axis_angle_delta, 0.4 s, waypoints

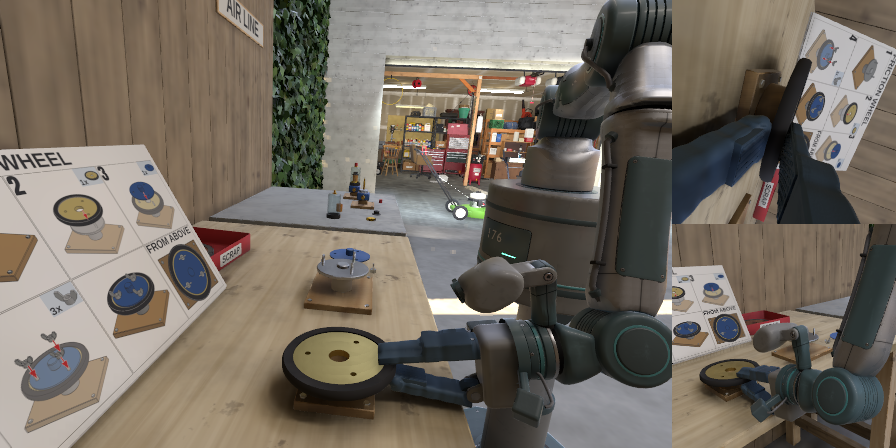R 626 335 869, 89 -41 -20, 18 -9 98, 13. Base. Camera 816 672 1122, -31 -92 -24, -95 31 5

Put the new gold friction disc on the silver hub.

position: 0.0 0.0 0.8; rotation: -0.48 -0.88 -0.04 2.6; gripper: 0.0
base: 0.0 -0.1 0.0
